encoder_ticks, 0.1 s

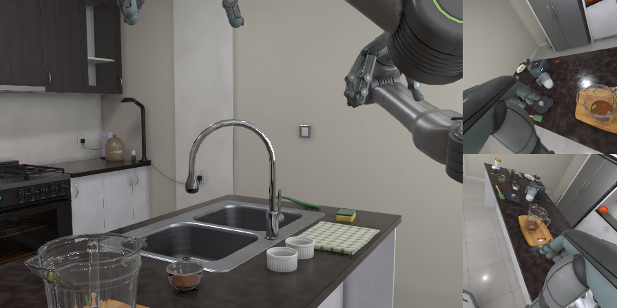R joints 79 109 134 -44 104 -107, 243 -355 485, -6 12 -99, 100 -4 -7, 114, tips 18 -13 147, 25 124 148, 5 125 149, -15 125 145, -33 123 122. L joints 117 1 41 11 -116 31, 704 -94 585, 0 0 -100, -100 0 0, 114, tips 18 13 147, 25 -124 148, 5 -124 149, -15 -125 145, -33 -123 122. Torso joints 733. Camera 776 503 466, -22 -97 -11, -98 22 0
2950,3293,3575,1548,3226,826,114,18,-13,147,25,124,148,5,125,149,-15,125,145,-33,123,122,3380,2064,2512,2175,732,2405,114,18,13,147,25,-124,148,5,-124,149,-15,-125,145,-33,-123,122,733

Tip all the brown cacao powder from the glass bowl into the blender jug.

2907,3292,3553,1568,3201,865,114,18,-13,147,25,124,148,5,125,149,-15,125,145,-33,123,122,3380,2064,2512,2176,731,2405,114,18,13,147,25,-124,148,5,-124,149,-15,-125,145,-33,-123,122,732
